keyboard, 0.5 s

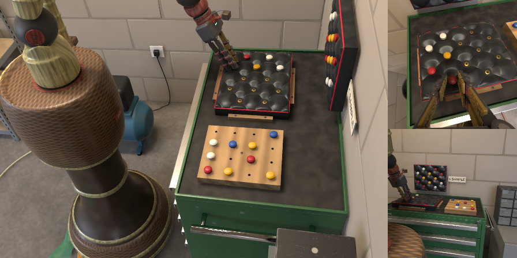R 41 859 1085, 45 87 -18, -36 0 -93, 30. Camera 899, -8 74 67, 99 11 0

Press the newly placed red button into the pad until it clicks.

> d6 r17 x16
